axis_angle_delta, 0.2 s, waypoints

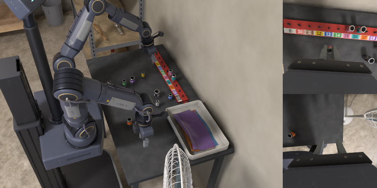R 308 -324 169, 0 0 -100, -1 -100 0, 40. L 577 265 107, 26 0 -97, 0 -100 0, 17. Base. Camera 44 -1061 1225, 23 67 -70, 94 -33 0

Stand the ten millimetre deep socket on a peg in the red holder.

right position: 0.0 0.0 0.0
left position: 1.9 3.4 0.0; rotation: -0.50 0.62 0.61 0.1; gripper: 0.8
base: 0.0 0.0 0.0
